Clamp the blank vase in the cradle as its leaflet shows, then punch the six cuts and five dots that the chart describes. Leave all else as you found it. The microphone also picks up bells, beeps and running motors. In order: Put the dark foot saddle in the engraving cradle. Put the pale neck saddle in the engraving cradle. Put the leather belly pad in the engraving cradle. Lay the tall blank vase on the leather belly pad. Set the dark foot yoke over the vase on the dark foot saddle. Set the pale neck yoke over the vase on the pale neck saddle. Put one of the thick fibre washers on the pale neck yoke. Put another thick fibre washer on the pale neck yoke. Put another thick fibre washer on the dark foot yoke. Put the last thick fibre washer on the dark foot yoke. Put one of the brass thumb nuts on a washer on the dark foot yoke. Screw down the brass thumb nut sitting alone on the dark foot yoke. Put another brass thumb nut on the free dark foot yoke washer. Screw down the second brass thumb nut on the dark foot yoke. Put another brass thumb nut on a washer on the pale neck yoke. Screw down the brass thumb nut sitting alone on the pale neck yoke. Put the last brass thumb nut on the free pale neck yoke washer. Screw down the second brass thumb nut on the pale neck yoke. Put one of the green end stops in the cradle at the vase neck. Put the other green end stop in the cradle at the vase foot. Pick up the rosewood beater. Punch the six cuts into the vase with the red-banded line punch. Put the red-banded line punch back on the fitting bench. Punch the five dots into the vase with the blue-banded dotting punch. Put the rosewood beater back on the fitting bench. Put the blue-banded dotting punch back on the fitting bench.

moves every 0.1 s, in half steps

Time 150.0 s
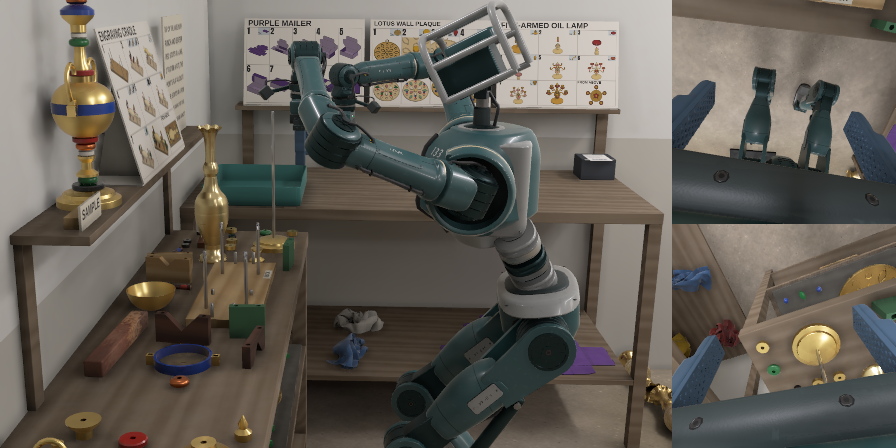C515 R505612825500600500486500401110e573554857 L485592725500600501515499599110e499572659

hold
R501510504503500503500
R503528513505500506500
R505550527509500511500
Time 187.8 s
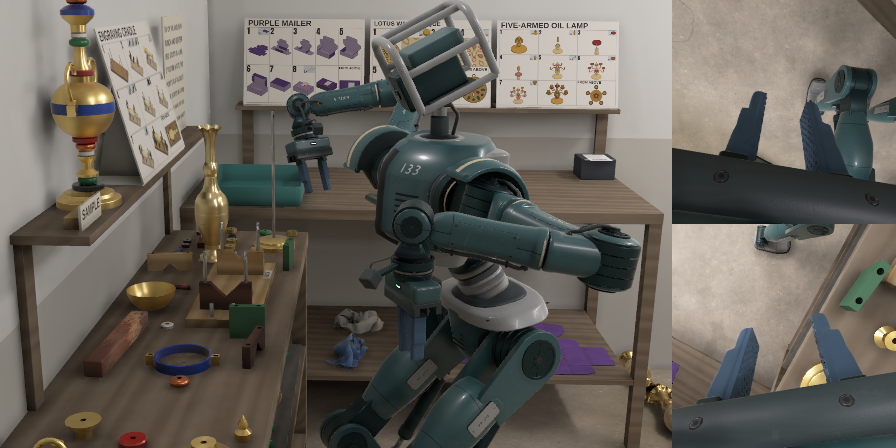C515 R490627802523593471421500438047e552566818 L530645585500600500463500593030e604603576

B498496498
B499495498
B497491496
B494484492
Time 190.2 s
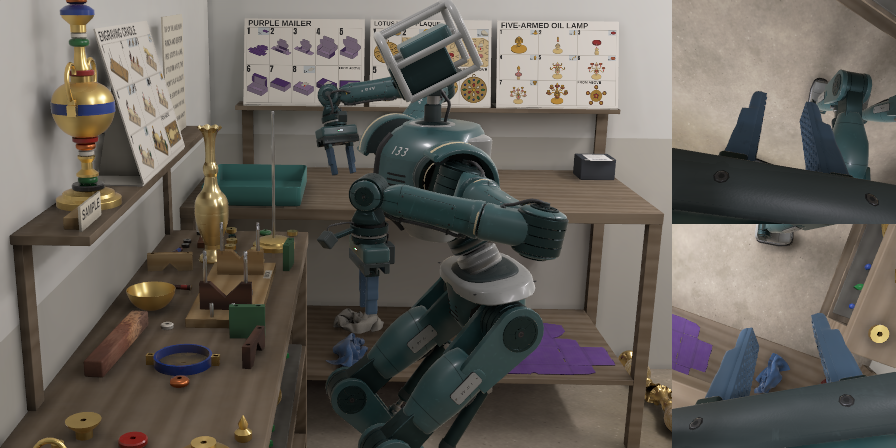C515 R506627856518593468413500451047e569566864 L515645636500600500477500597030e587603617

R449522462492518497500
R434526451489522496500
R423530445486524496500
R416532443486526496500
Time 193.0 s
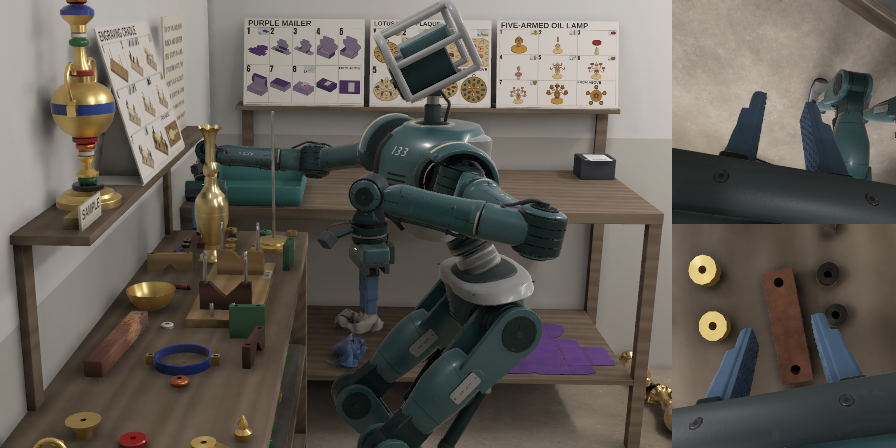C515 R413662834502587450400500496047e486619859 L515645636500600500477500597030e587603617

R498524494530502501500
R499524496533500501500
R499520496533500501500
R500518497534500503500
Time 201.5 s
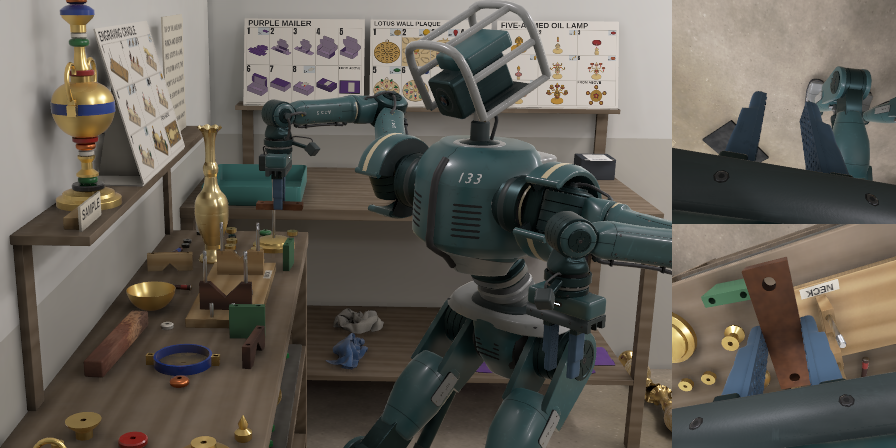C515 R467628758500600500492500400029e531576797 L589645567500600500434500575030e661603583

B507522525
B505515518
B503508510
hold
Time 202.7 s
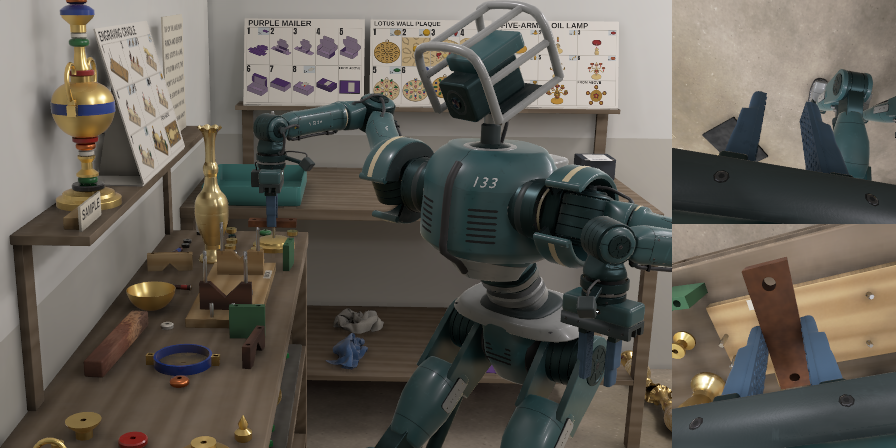C515 R464635741500600500498500400029e524577787 L599645561500600500430500572030e670603581

R478564453
R474572448
R471572448
R465564453
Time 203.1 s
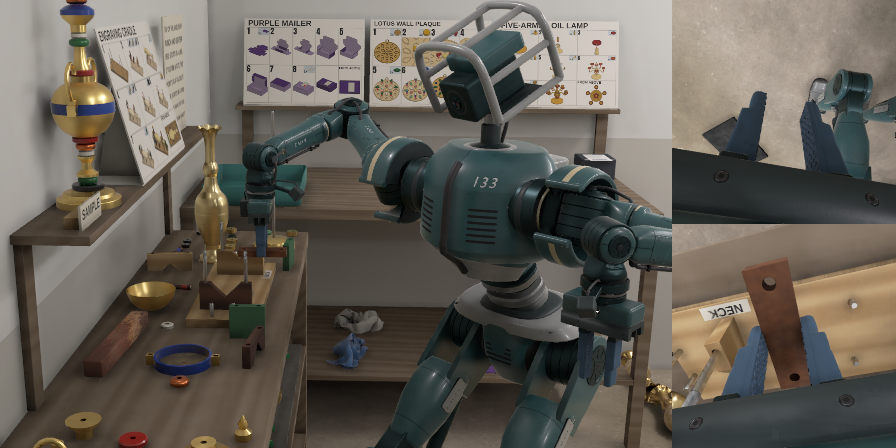C515 R458649730500600500498500400029e509579785 L599645561500600500430500572030e670603581

R455542470
R451518486
R459504498
R472500501
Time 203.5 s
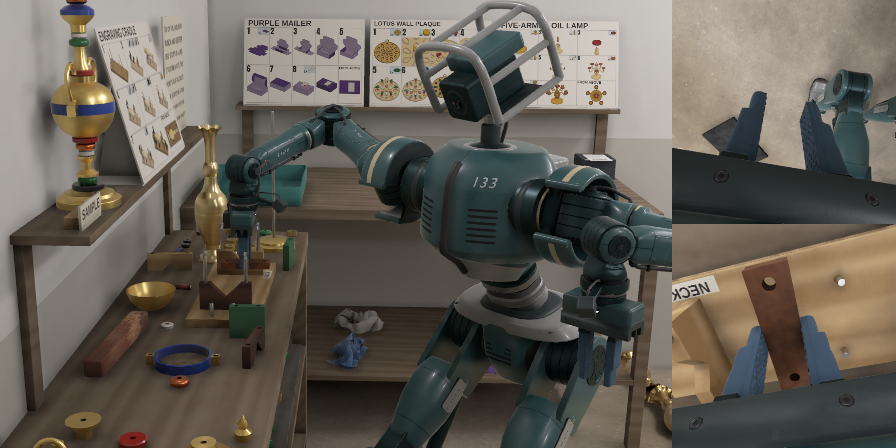C515 R450653727500600500498500400029e499583782 L599645561500600500430500572030e670603581

hold
R496498501
hold
hold
R494504484500502500500
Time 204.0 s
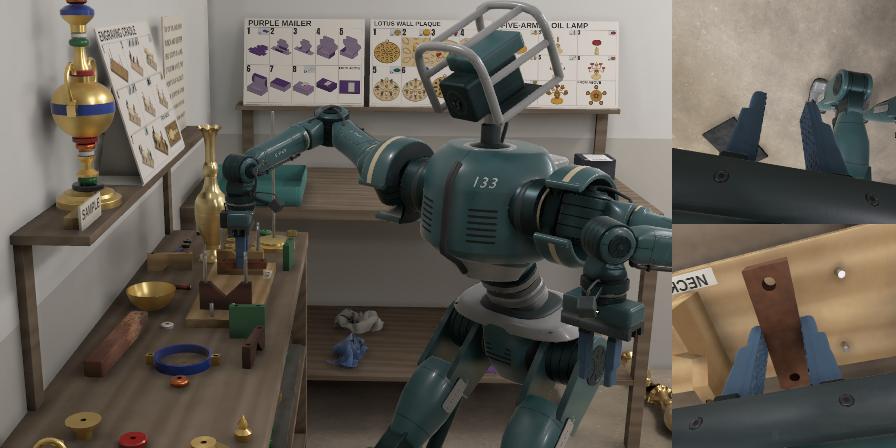C515 R448653727500600500498500400029e498583782 L599645561500600500430500572030e670603581

R490510467
R484516451
R481518445
R483518449
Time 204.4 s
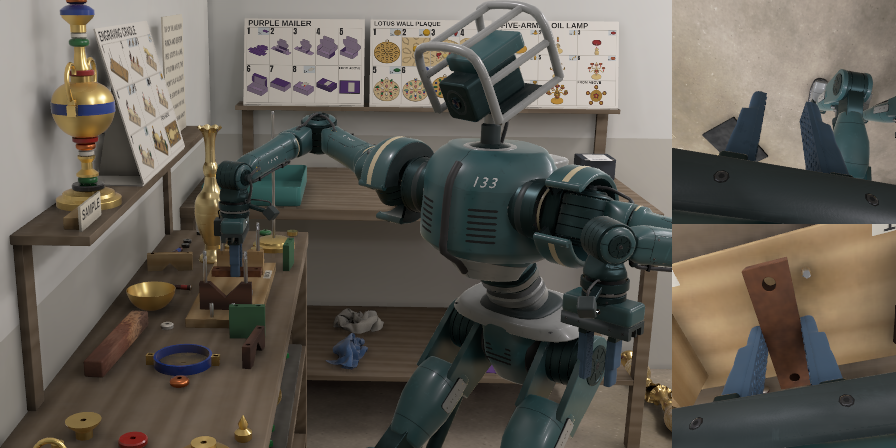C515 R445656718500600500497500400029e489588778 L599645561500600500430500572030e670603581

R487518461
R493518477
R498518491
R499516498
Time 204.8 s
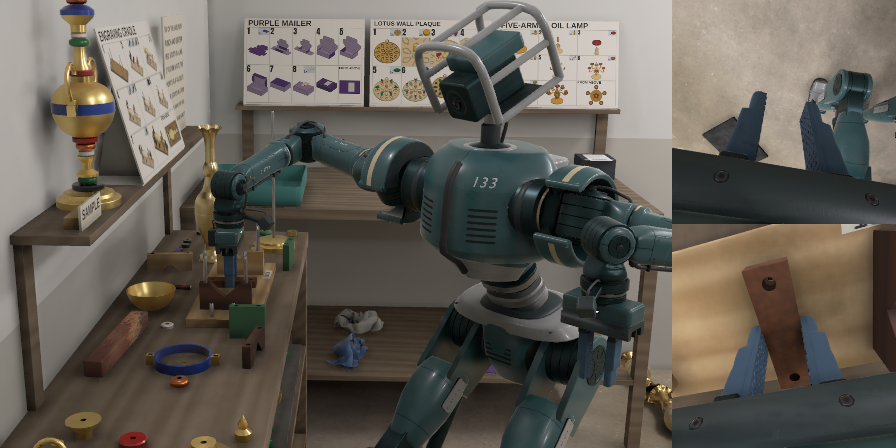C515 R444660713500600500497500400029e484592775 L599645561500600500430500572030e670603581

R500514500
R500512500
R501512502
hold
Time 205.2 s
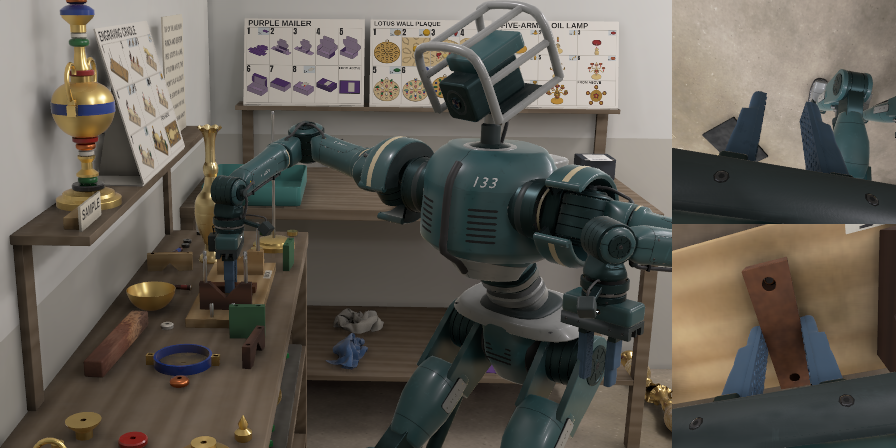C515 R444663713500600500497500400029e483592774 L599645561500600500430500572030e670603581

R500502500
hold
hold
R500506500
R503510500
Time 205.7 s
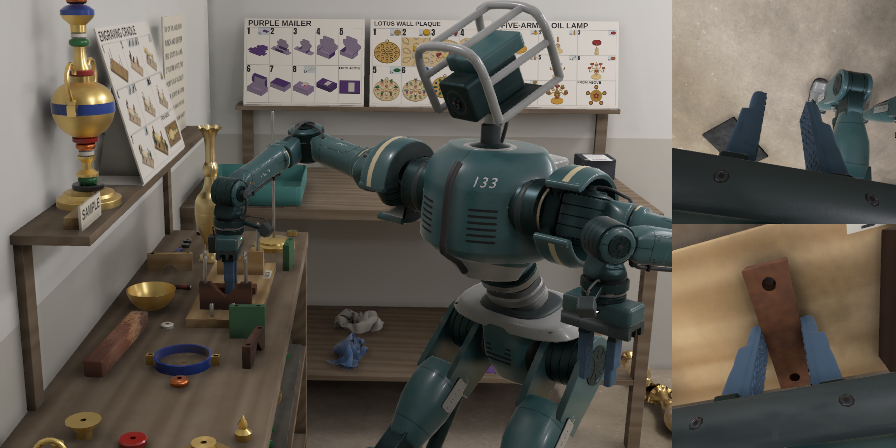C515 R444663713500600500497500400029e483592774 L599645561500600500430500572030e670603581

R503514500
R501512502
R500508500502500499500
hold
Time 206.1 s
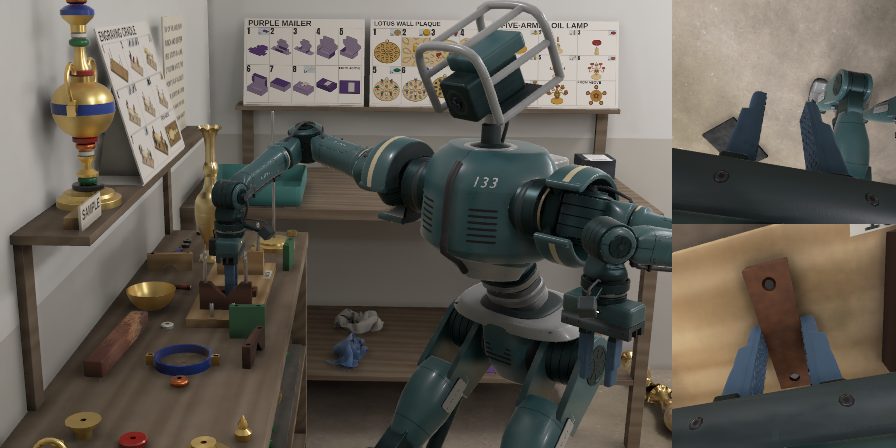C515 R444664713500600500497500400029e483592774 L599645561500600500430500572030e670603581

hold
R500506500500500500515
R500502500
R500484500
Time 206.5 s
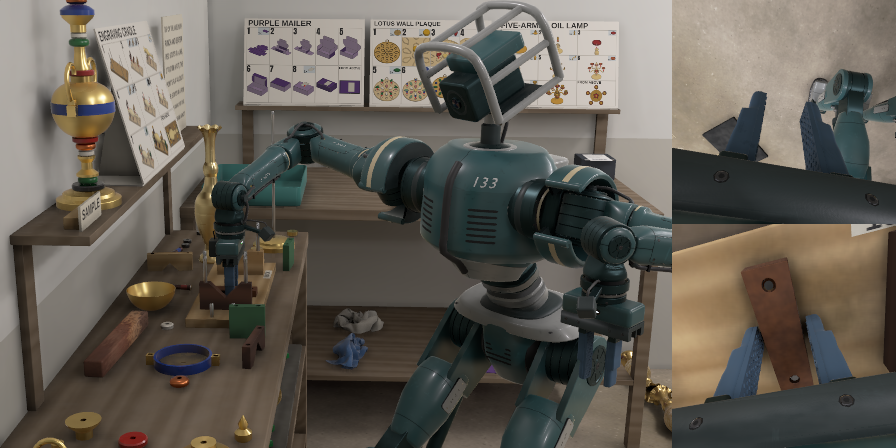C515 R444665713500600501497501400042e483592774 L599645561500600500430500572030e670603581

R500462500500500500540
R500442500501500502540
R499430498500498506540
R494426500499494514540e519492513
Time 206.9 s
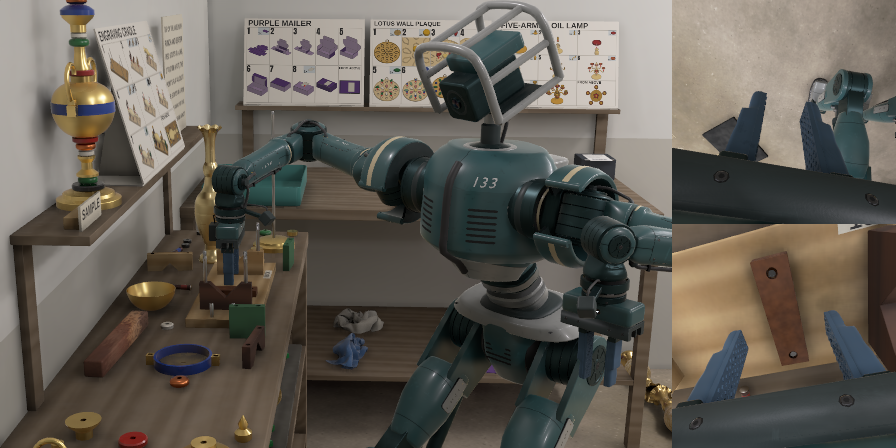C515 R444654713498600501497500400071e485591775 L599645561500600500430500572030e670603581

R493430501498488525539e527490516
R492436499498486531500e531488518
R493440498498486531500e533490519
R493440498498486528500
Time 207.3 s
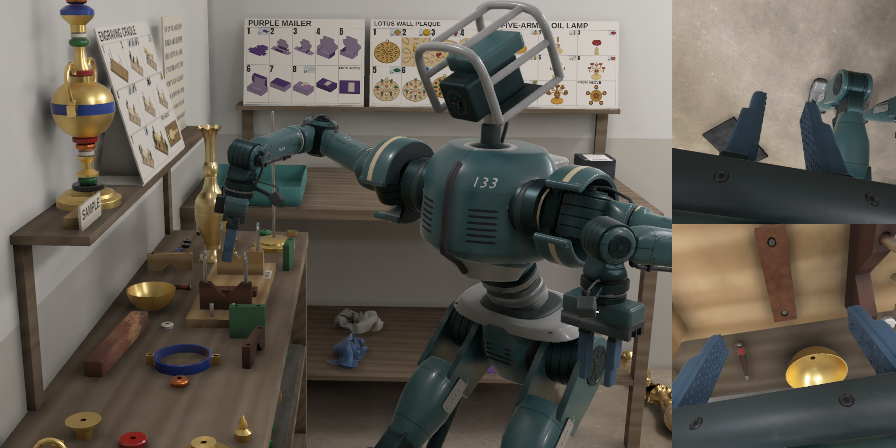C515 R442640713478598498506499400107e491588779 L599645561500600500430500572030e670603581

R493442498498486528500
R493452498498488525500
R493460498499490520500
R496474498499494514500
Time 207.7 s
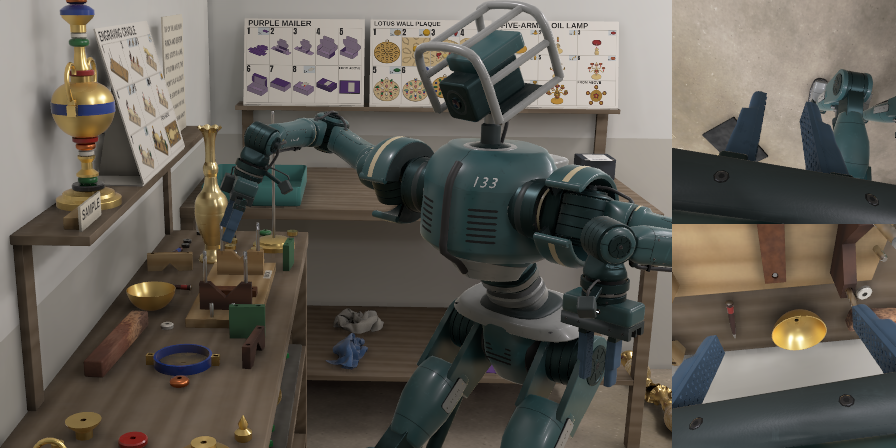C515 R441630712462592494515500401110e496587782 L599645561500600500430500572030e670603581

R497484500499496508500
hold
R499496498
R499500498500500500500
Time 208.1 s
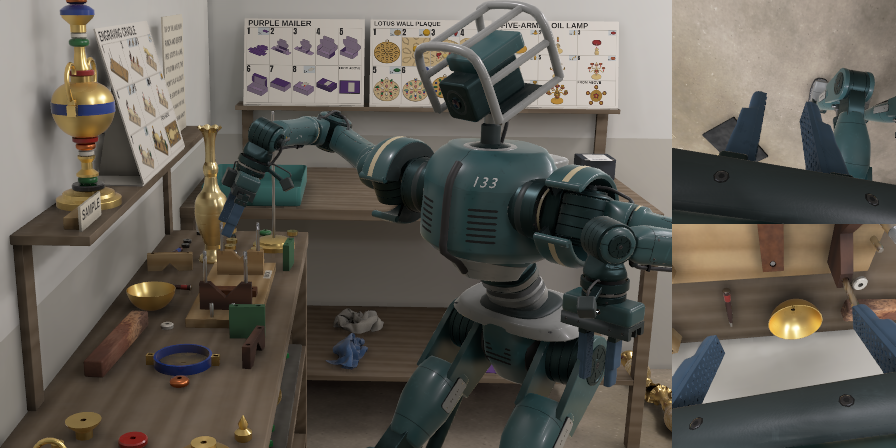C515 R441628712458591493517500401110e498587782 L599645561500600500430500572030e670603581

R500500500
B500500499
B502500492
B507499480
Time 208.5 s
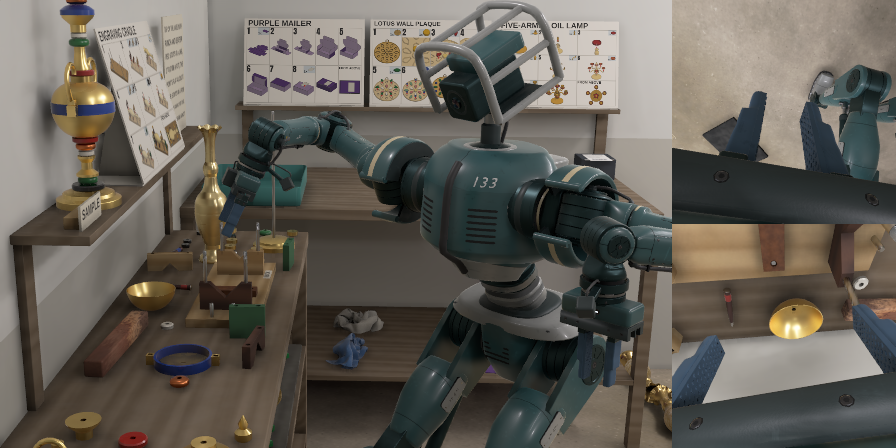C515 R441627713458591493517500401110e498587783 L598645561500600500431500572030e669603581

B512499464
B516498451
B520498440
B523497431
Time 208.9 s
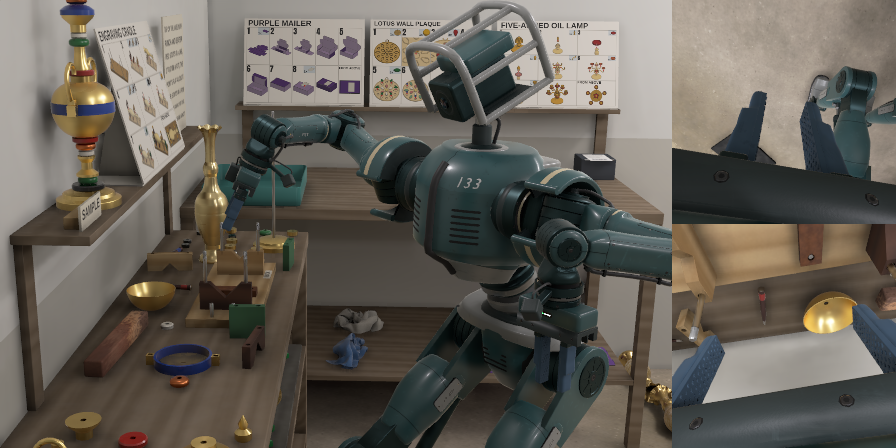C515 R441627727457590499504500400110e507587789 L577645556500600500441500580030e650603566

B525497425
B524497424
B524498426
B522498431
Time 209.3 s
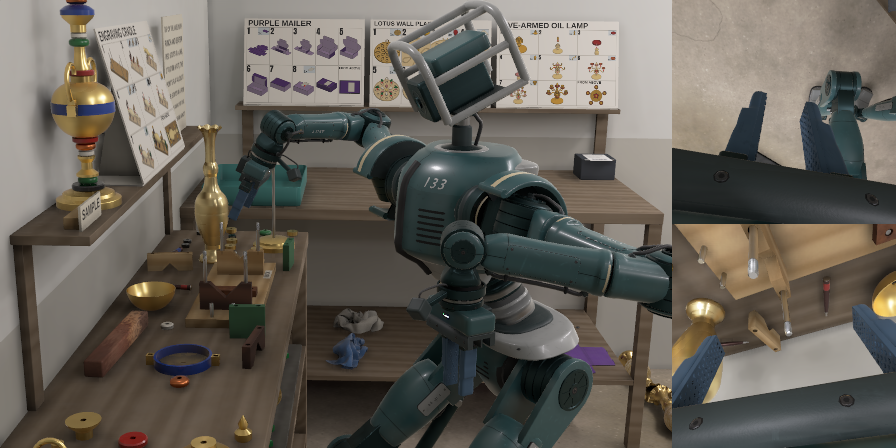C515 R446627750458591508482500402110e524587796 L541645553500600500460500592030e615603547

B520498438
B517498447
B513499461
B508499475
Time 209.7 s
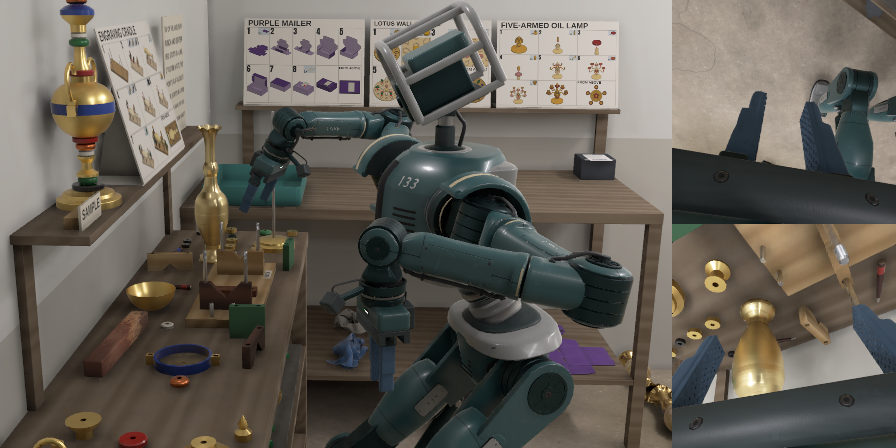C515 R452628766460591514467500406110e537587799 L516645556501600500474500597030e587603539

hold
hold
hold
hold
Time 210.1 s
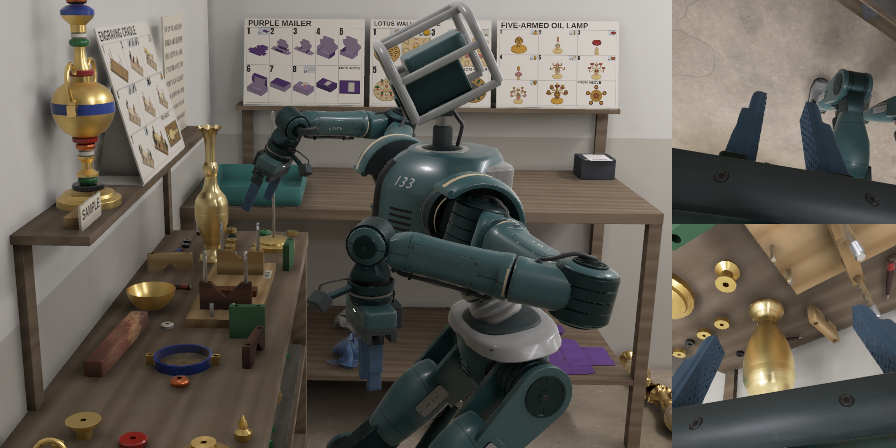C515 R453627768460591515465500406110e538587799 L513645557500600500476500597030e585603539

hold
R495500510501498504500
R490498519502494511500
R486496533504492517500
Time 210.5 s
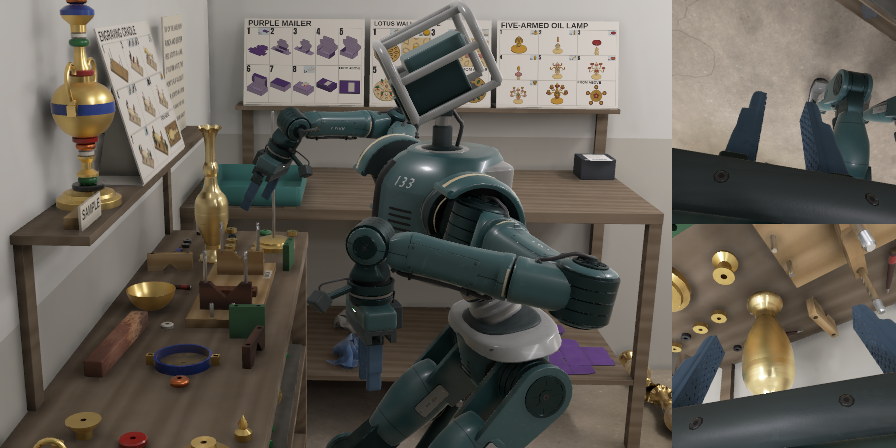C515 R452627770455588515467500405110e540586799 L513645557500600500476500597030e585603539

R481496543507490523500
R478496551505486527500
R475494553506484529500
R476494555508486530500
